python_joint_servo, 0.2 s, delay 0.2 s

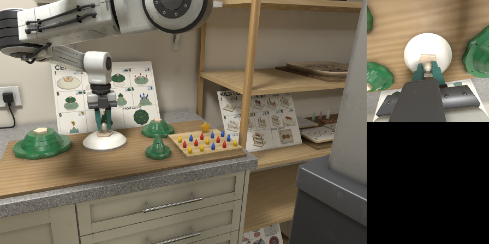R joints -47 80 107 85 -82 -72 149, 822 14 81, 0 -1 -100, 18 98 -1, 24. Torso joints 592. Base. Camera -157 291 450, 80 -50 -34, -52 -85 2
arm.servo_j([-0.820, 1.404, 1.871, 1.489, -1.425, -1.256, 2.606])
arm.gripper.move(0.024)
torso.move(0.592)
base.move(0.000, 0.000, 0.000)

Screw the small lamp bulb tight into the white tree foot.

arm.servo_j([-0.814, 1.402, 1.872, 1.480, -1.425, -1.261, 2.600])
arm.gripper.move(0.035)
